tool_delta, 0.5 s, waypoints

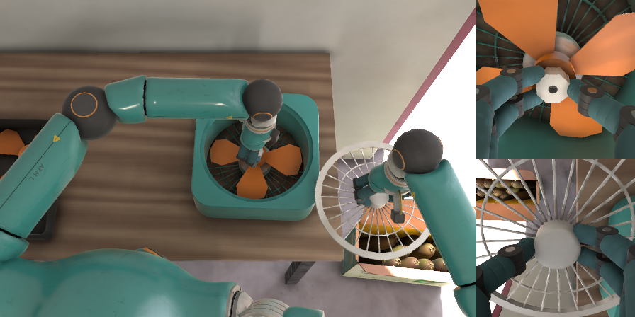R 278 985 288, 1 100 -1, -100 1 2, 31, tips 0 -25 145, 12 23 146, -12 25 146. L 44 1069 418, 0 100 0, 53 1 85, 18, tips 0 17 145, 12 -18 146, -12 -18 146. Base. Camera 1156, 0 94 35, 100 0 0

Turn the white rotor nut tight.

R500500500500500500485t500532486i500474489m500471487 L499499500500500620485t500487495i500511496m500509497 B500500500
